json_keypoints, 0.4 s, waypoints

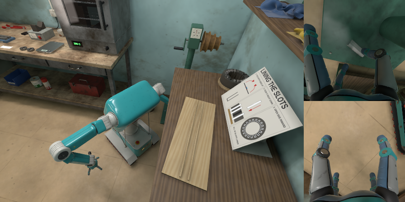R 103 -485 275, -25 2 -97, 87 45 -21, 126, tips 0 -73 123, 72 0 123, 0 72 123, -72 0 123. L 93 571 104, 12 2 -99, -19 98 0, 48, tips 0 31 123, 96 0 108, 0 -30 123, -95 0 110. Base. Camera 793 -501 1605, -49 51 -71, 69 72 3
{"right": {"points": [132.5, -487.2, 391.5, 39.4, -518.2, 291.0, 165.9, -452.2, 259.6], "thumb": [0.0, -72.6, 123.2], "index": [72.4, 0.0, 123.3], "middle": [0.0, 72.4, 123.3], "ring": [-72.4, 0.0, 123.3]}, "left": {"points": [78.4, 568.4, 223.2, 86.6, 603.9, 104.0, 99.1, 537.5, 104.2], "thumb": [0.0, 30.6, 123.1], "index": [96.3, 0.0, 108.3], "middle": [0.0, -30.3, 123.0], "ring": [-94.6, 0.0, 110.1]}, "base": [0.0, 0.0, 0.000]}

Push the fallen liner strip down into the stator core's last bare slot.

{"right": {"points": [132.4, -487.2, 391.4, 39.2, -518.2, 290.9, 165.7, -452.2, 259.5], "thumb": [0.0, -72.5, 123.2], "index": [72.3, 0.0, 123.3], "middle": [0.0, 72.3, 123.3], "ring": [-72.3, 0.0, 123.3]}, "left": {"points": [81.7, 569.2, 205.5, 84.3, 604.2, 85.8, 96.0, 537.3, 85.8], "index": [95.9, 0.0, 108.8], "middle": [0.0, -30.1, 123.5], "ring": [-96.7, 0.0, 108.0]}}
